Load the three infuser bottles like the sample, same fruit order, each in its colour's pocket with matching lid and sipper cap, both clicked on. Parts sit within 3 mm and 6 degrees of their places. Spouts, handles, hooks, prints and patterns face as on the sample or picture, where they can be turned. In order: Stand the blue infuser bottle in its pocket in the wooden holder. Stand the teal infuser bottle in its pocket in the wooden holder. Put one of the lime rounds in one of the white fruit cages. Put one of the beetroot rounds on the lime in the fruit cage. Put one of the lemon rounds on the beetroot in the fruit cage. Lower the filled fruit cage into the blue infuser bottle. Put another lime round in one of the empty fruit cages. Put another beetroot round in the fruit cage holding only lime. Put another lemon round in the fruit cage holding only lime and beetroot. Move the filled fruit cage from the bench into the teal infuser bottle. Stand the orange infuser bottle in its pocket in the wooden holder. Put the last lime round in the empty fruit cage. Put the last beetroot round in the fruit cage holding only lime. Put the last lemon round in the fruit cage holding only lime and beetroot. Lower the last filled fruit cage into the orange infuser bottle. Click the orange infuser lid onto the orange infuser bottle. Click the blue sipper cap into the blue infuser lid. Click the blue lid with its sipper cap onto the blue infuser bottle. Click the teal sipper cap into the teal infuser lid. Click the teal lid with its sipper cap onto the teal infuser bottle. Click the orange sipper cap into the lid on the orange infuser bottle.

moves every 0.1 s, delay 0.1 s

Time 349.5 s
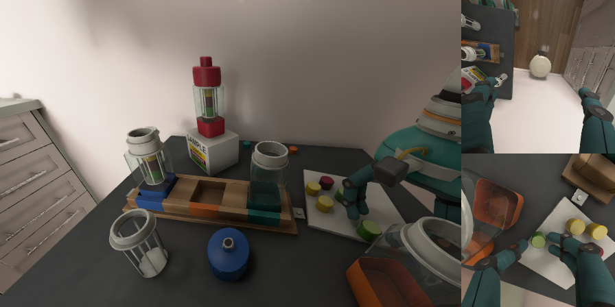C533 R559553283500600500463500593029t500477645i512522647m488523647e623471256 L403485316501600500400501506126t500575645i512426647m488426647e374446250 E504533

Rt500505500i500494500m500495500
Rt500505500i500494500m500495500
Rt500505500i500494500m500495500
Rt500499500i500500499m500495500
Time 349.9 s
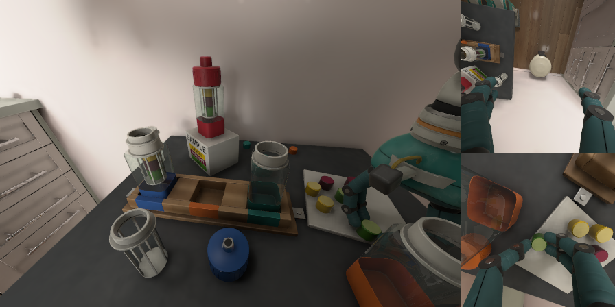C533 R559555283500600500463500593019t500481646i512517647m488518647e623472256 L403485316501600500400501506126t500575645i512426647m488426647e374446250 E504533

Rt500504498i500496498m500498499
Rt500507497i500494497m500497498
Rt500506498i500496499m500499499
hold
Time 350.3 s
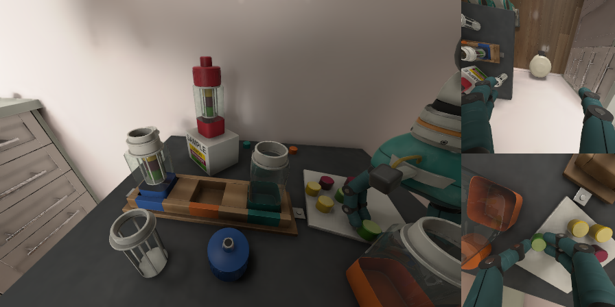C533 R559555283500600500463500593018t500482645i512516647m488517646e623472256 L403485316501600500400501506126t500575645i512426647m488426647e374446250 E504533

R500499500
R500495500
R500488500
R500476500m500497499
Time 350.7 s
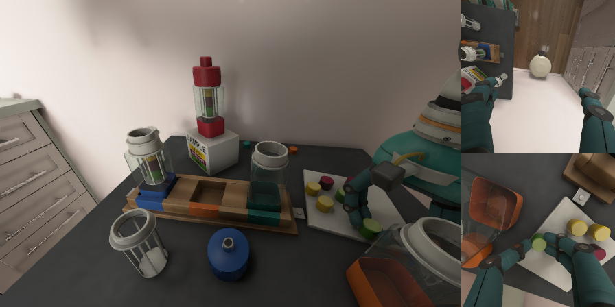C533 R558553283500600500463500593018t500482645i512517647m488517647e623472256 L403485316501600500400501506126t500575645i512426647m488426647e374446250 E504533

R500465500i500495499
R498456500
R493452500
R480458498e489478511
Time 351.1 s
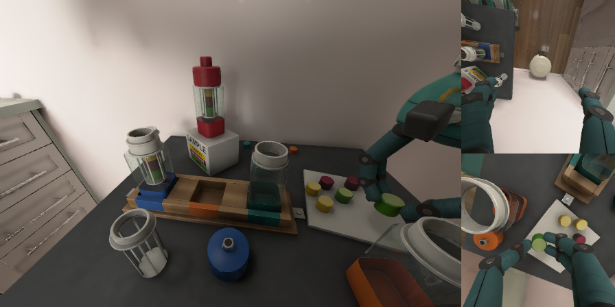C533 R558537283500600500463500593018t500482645i512516647m488517646e624464254 L403485316501600500400501506126t500575645i512426647m488426647e374446250 E504533

R466468496t500505498i500495498m500496499
R455481495
R450493495
R448499494
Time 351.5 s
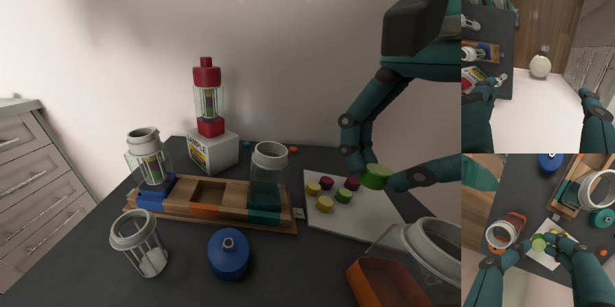C533 R542525282500600500463500593018t500482645i512516647m488517646e616458263 L403485316501600500400501506126t500575645i512426647m488426647e374446250 E504533

R448500494
R449500494e452501527
R448501494
R448501495
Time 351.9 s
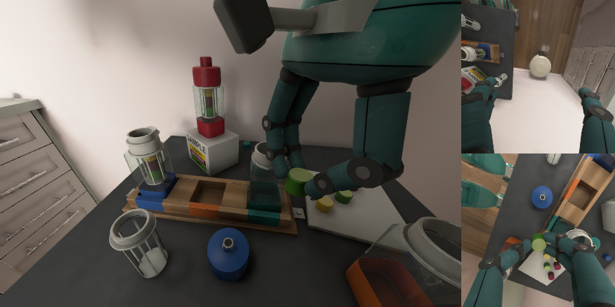C533 R519525279500600500463500593018t500482645i512516647m488517646e595460277 L403485316500600500400500506126t500575645i512426647m488426647e374446250 E504533

R448500495
R448500494
R448500494
R450501494
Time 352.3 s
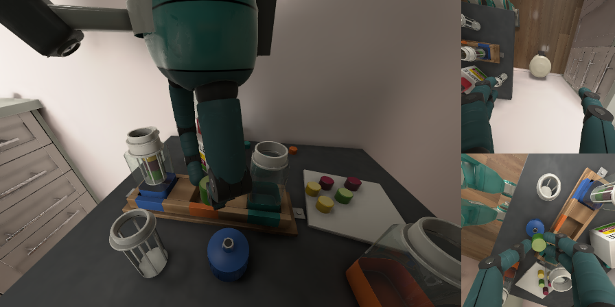C533 R496525277501600500463501593018t500482645i512516647m488517646e572461284 L403485316500600500400500506126t500575645i512426647m488426647e374446249 E504533

R453502495
R462504496
R473506497
R487508498e487501499
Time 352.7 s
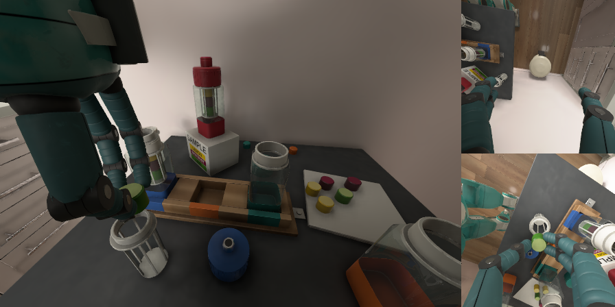C533 R478526275501600500463500593018t500482645i512516647m488517646e552462285 L403485316501600500400501506126t500575645i512426647m488426647e374446250 E504533

R496508500
hold
hold
R501500500
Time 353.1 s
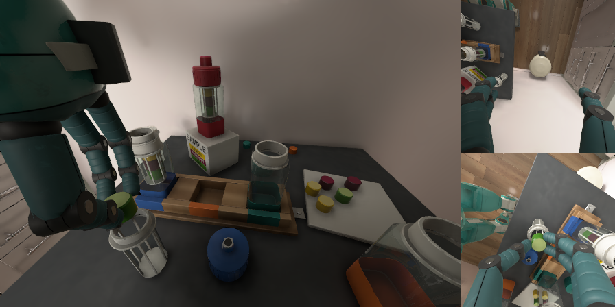C533 R476529275500600500463500593018t500482645i512516647m488517646e549463284 L403485316501600500400501506126t500575645i512426647m488426647e374446250 E504533

hold
hold
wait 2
R500502500
R501505499
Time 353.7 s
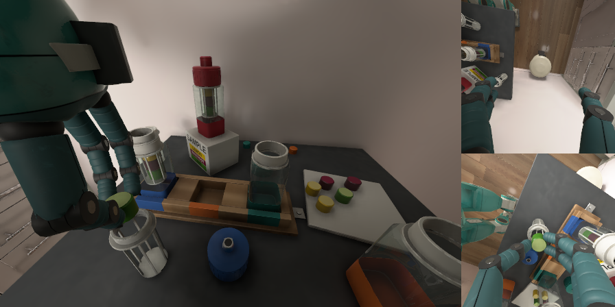C533 R476529275500600500463500593018t500482645i512516647m488517646e549463284 L403485316501600500400501506126t500575645i512426647m488426647e374446250 E504533

R501507499
R500508499
R500508500
R500506500t500504499i500497499m500497499
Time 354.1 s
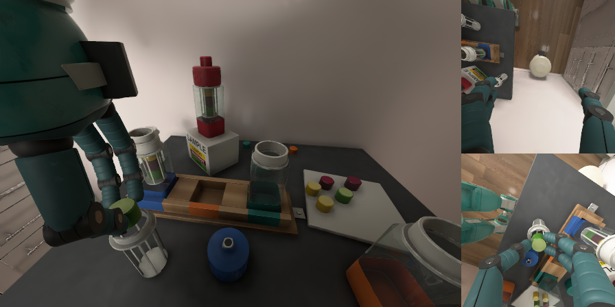C533 R476531275500600500463500593018t500482645i512516647m488517646e549465284 L403485316501600500400501506126t500575645i512426647m488426647e374446250 E504533

Rt500501500i500499500m500499500
Rt500499500i500501500m500501500
R500499500t500498500i500502500m500502500
Rt500497500i500503500m500504500
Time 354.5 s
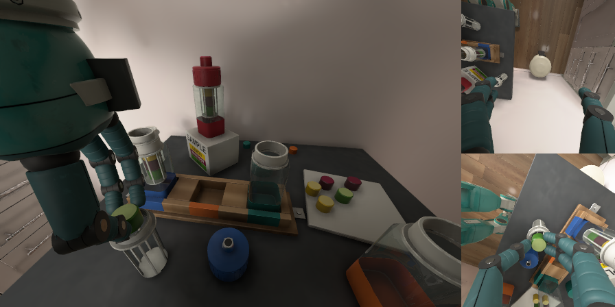C533 R476533275500600500463500593019t500481646i512517647m488517647e549466284 L403485316501600500400501506126t500575645i512426647m488426647e374446250 E504533

Rt500496500i500504500m500505500
Rt500495500i500506500m500505500
Rt500497500
hold
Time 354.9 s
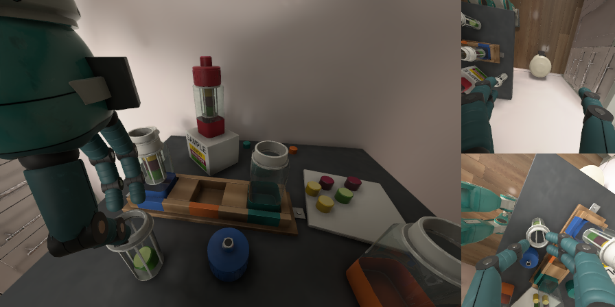C533 R476533275500600500463500593028t500477646i512521647m488522647e549465284 L403485316501600500400501506126t500575645i512426647m488426647e374446250 E504533

hold
R501494501
R504488502
R512480505
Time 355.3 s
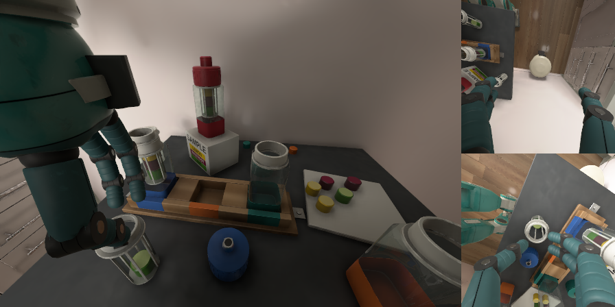C533 R476532275500600500463500593032t500475646i512524647m488524647e549465284 L403485316501600500400501506126t500575645i512426647m488426647e374446250 E504533

R522476508
R535479513
R544487517
R549493519
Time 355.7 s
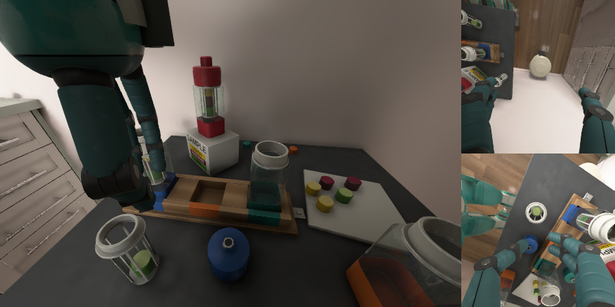C533 R486523278500600500463500593032t500475646i512524647m488524647e560460285 L403485316501600500400501506126t500575645i512426647m488426647e374446250 E504533

R550495519
R550496519
R550497519e547494486
R550497519
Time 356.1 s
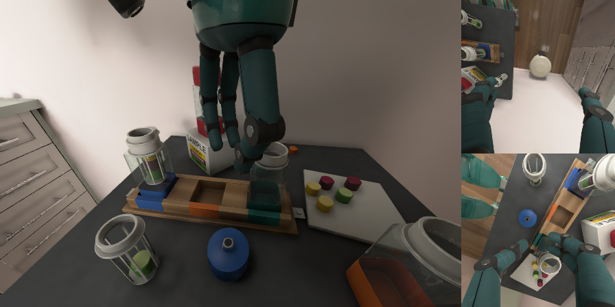C533 R507520286499600500463500593032t500475646i512524647m488524647e581459282 L403485316501600500400501506126t500575645i512426647m488426647e374446249 E504533

R549497519
R549497519
R550496519
R550496519
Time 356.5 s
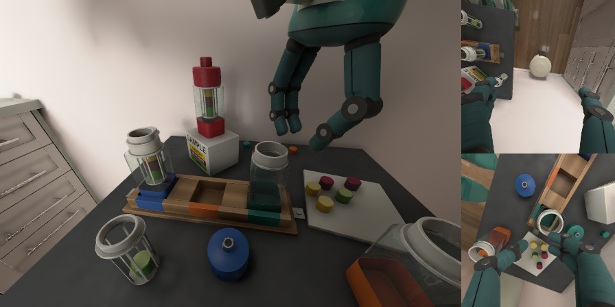C533 R529519294499600500463500593032t500475646i512524647m488524647e601458274 L403485316501600500400501506126t500575645i512426647m488426647e374446250 E504533

R550498519
R548504519
R546512518
R540525515e517507485
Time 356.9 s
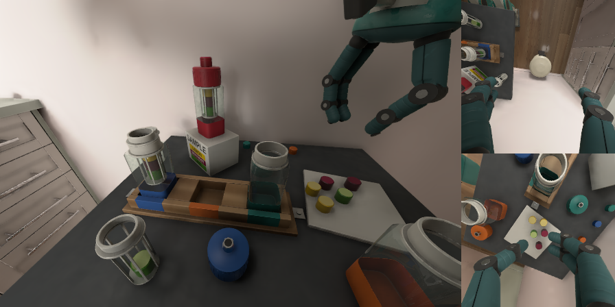C533 R551519302499600500463500593032t500475646i512524647m488524647e614457264 L403485316501600500400501506126t500575645i512426647m488426647e374446249 E504533

R532537512
R524544509
R517544507
R512538505
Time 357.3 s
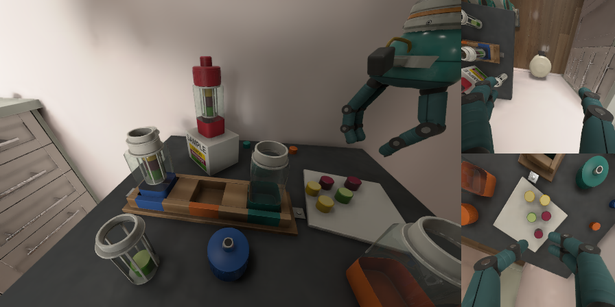C533 R565533308499600499463500593032t500475646i512524647m488524647e620463259 L403485316501600500400501506126t500575645i512426647m488426647e374446250 E504533

R508529503
R504518501
R502510500
R500504500
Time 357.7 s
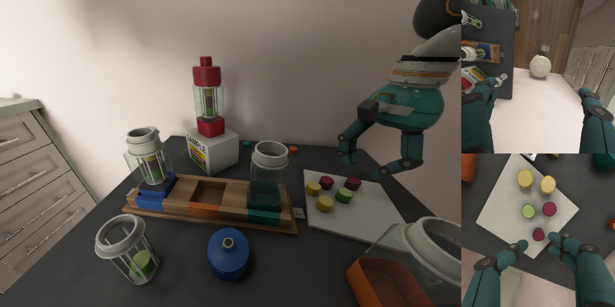C533 R570546309500600500463500593032t500475646i512524647m488524647e620469259 L403485316501600500400501506126t500575645i512426647m488426647e374446249 E504533

R500502500
hold
hold
hold
R500504500
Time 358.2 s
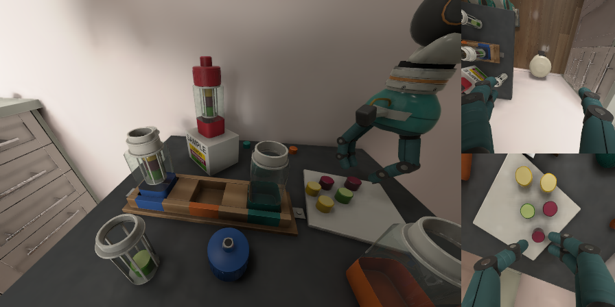C533 R570547309500600500463500593032t500475646i512524647m488524647e620470259 L403485316501600500400501506126t500575645i512426647m488426647e374446250 E504533

R500509500
R500514499
R499515500t500504500i500495500m500496500
R499512500t500505500i500494500m500495500
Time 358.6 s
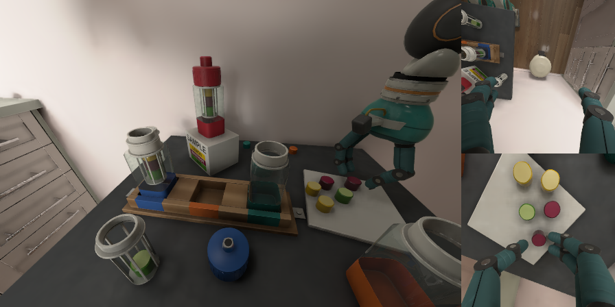C533 R570552309500600500463500593032t500475646i512524647m488524647e620472259 L403485316501600500400501506126t500575645i512426647m488426647e374446250 E504533

R500508500t500505500i500494500m500495500
Rt500505500i500494500m500495500
R500501500t500505500i500494500m500495500
Rt500501500i500497500m500495500
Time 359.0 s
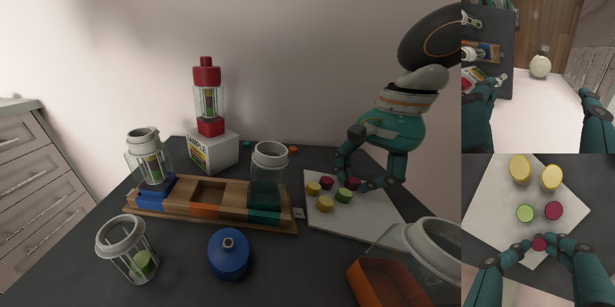C533 R570554309500600500463500593020t500481646i512517648m488518647e620474259 L403485316501600500400501506126t500575645i512426647m488426647e374446250 E504533

Rt500503498i500497498m500498499
Rt500506497i500495497m500496498
Ri500496498m500497498
Rt500507498i500495499m500496499
hold
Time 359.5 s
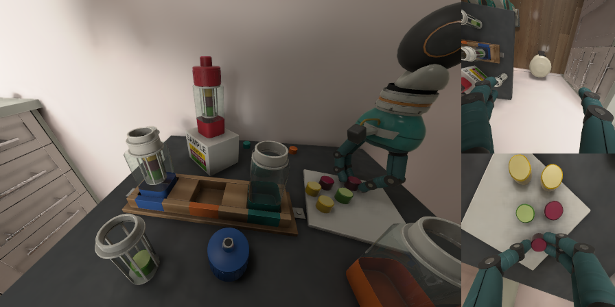C533 R570555309500600500463500593019t500481645i512516646m488517646e620474259 L403485316501600500400501506126t500575645i512426647m488426647e374446250 E504533

R500499500m500496499e499496501
R499494499
R497487498
R494475495
